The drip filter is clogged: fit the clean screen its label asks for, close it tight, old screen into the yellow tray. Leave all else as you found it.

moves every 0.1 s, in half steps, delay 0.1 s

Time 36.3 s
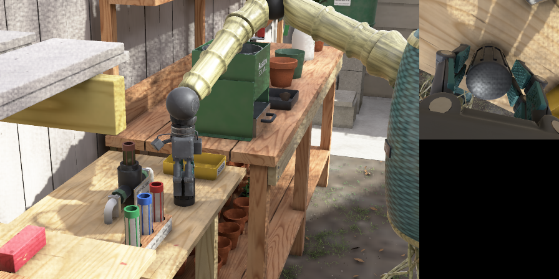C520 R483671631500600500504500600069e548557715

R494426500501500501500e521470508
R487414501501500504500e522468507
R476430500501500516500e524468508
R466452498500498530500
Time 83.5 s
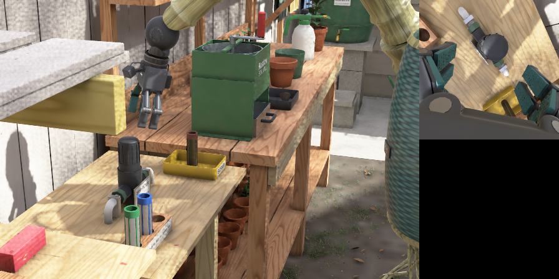C520 R455623632474597500467491594100e563493612

hold
R500500503
hold
R500500500
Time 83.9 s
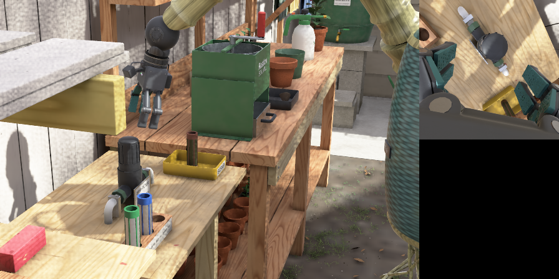C520 R455623632474597500467491594100e563494613

hold
hold
hold
hold
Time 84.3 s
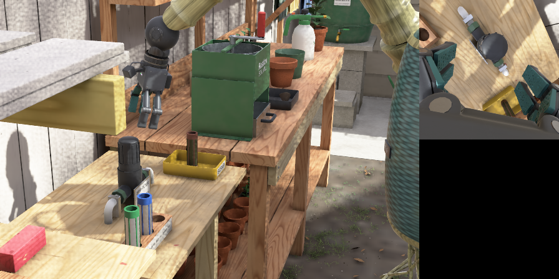C520 R455623632474597500467491594101e563494613

hold
hold
hold
hold
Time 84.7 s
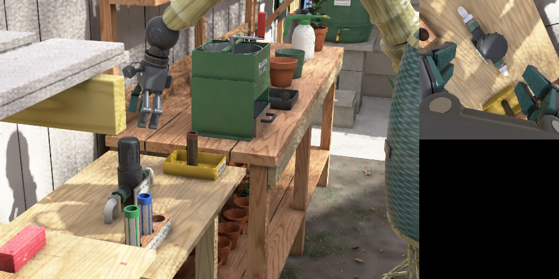C520 R455623632474597500467491594101e563494613

hold
hold
hold
hold
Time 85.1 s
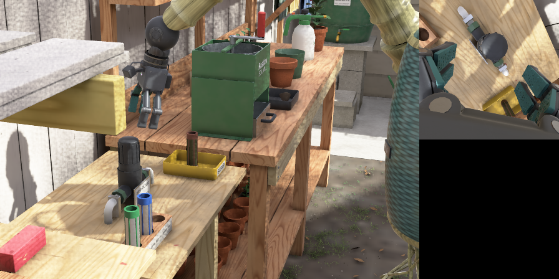C520 R455623632474597500467491594101e563494613

done
